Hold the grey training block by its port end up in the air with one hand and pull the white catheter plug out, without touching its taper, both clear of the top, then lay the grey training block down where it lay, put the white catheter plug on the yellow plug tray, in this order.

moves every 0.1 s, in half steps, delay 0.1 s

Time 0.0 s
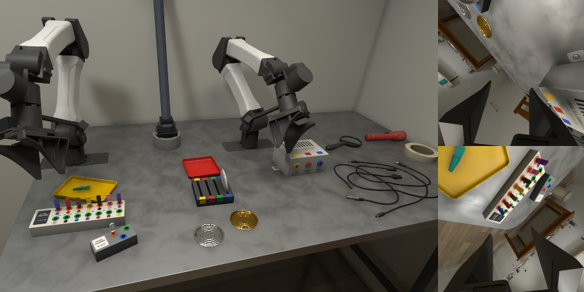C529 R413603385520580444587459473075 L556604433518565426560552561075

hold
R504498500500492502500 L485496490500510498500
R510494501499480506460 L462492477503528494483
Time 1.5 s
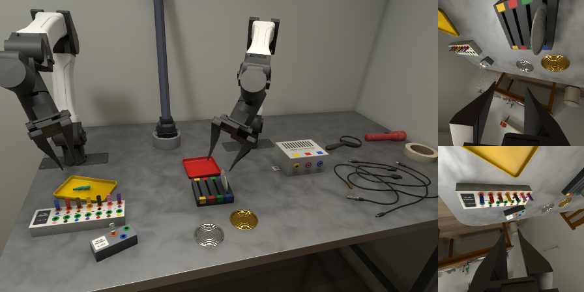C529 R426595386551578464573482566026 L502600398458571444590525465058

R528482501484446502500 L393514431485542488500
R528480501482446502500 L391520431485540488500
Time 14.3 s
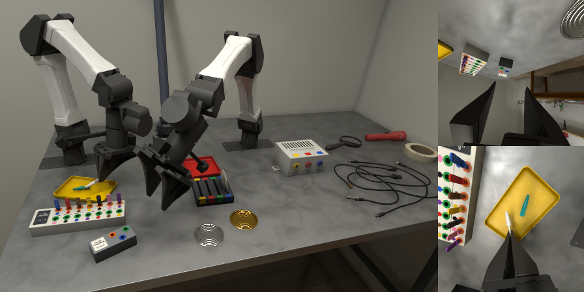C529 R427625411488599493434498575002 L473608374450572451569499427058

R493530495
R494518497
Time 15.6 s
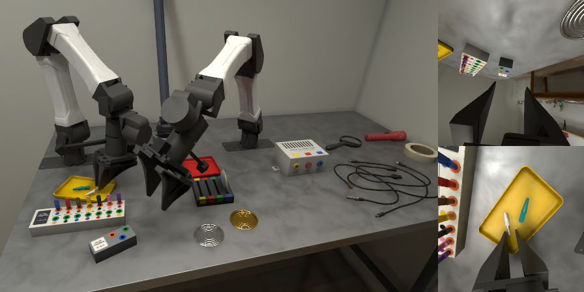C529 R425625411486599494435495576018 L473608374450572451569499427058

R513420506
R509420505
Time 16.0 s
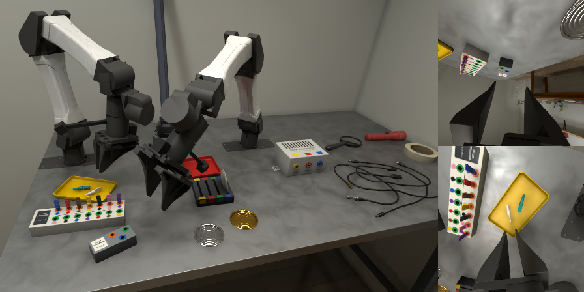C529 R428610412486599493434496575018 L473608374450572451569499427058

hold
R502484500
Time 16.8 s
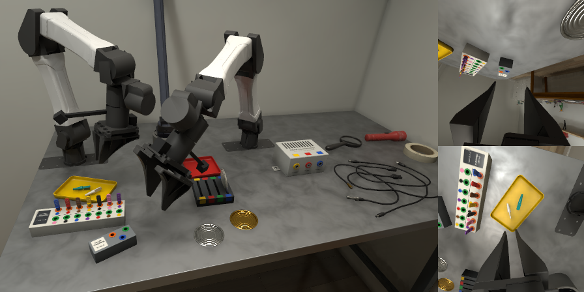C529 R427608412486599494435496575018 L473608374450572451569499427058

hold
hold
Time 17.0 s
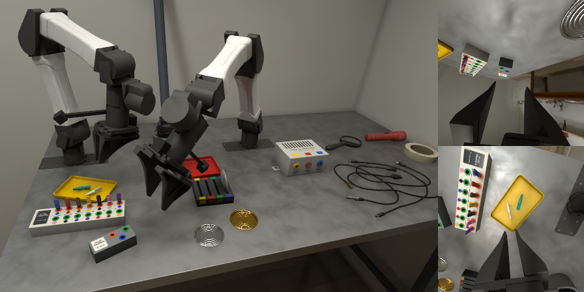C529 R427608412486599494435496575018 L473608374450572451569499427058

done
